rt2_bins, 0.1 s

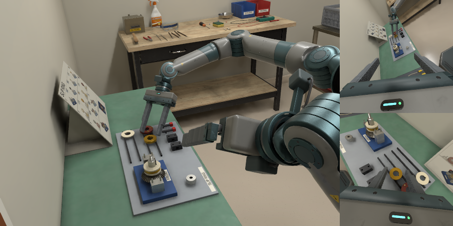R 582 -577 56, 55 45 -71, 63 -78 0, 65. L 615 22 348, 2 -82 -57, -88 25 -40, 128. Base. Camera 863 439 685, -30 -83 -47, -92 38 -8

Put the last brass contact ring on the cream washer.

0 128 129 126 128 128 128 126 128 128 128 128 128 128 0 128 128 128
